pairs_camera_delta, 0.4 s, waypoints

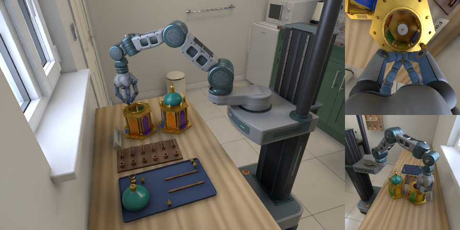R -236 -80 1194, 7 84 54, -100 6 2, 10, tips 0 -14 157, 15 0 157, 0 15 157, -14 0 157. Base. Camera 730, -7 -84 -54

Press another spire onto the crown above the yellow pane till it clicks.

position x=+1 y=+9 z=+5 grip=-10 thumb thumb_x=+0 thumb_y=+11 thumb_z=-6 index index_x=-18 index_y=+0 index_z=-10 middle middle_x=+0 middle_y=-18 middle_z=-10 ring ring_x=+17 ring_y=+0 ring_z=-9 | base forward=+0 left=+0 turn_left=+0.0
